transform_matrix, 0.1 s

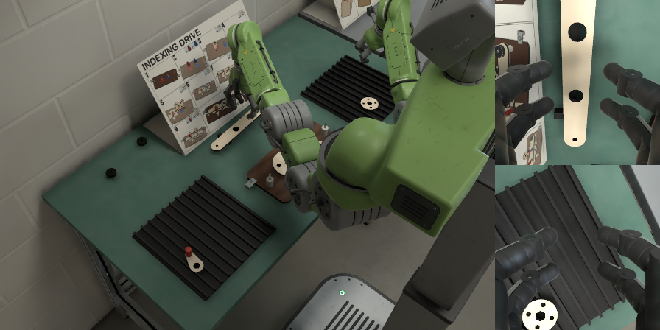R 426 -515 125, 28 -33 -90, -47 -87 17, 33, tips 18 -25 147, 18 24 147, -18 27 146, -18 -26 146. L 597 -100 76, 0 0 -100, -100 -4 0, 43, tips 19 30 147, 18 -30 147, -18 -30 146, -18 30 146. Base. Camera -116 693 1114, 42 -47 -78, -75 -66 0
right matrix: 0.838 -0.467 0.281 0.426 -0.373 -0.867 -0.331 -0.515 0.398 0.173 -0.901 0.125; gripper: 0.033; thumb: 0.018 -0.025 0.147; index: 0.018 0.024 0.147; middle: -0.018 0.027 0.146; ring: -0.018 -0.026 0.146
left matrix: 0.036 -0.999 0.002 0.597 -0.999 -0.036 0.002 -0.100 -0.002 -0.002 -1.000 0.076; gripper: 0.043; thumb: 0.019 0.030 0.147; index: 0.018 -0.030 0.147; middle: -0.018 -0.030 0.146; ring: -0.018 0.030 0.146
base: 0.000 0.000 0.000

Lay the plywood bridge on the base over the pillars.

right matrix: 0.838 -0.467 0.281 0.426 -0.372 -0.867 -0.331 -0.515 0.399 0.173 -0.901 0.125; thumb: 0.018 -0.024 0.146; ring: -0.018 -0.027 0.146
left matrix: 0.036 -0.999 0.002 0.597 -0.999 -0.036 0.002 -0.099 -0.002 -0.002 -1.000 0.061; gripper: 0.044
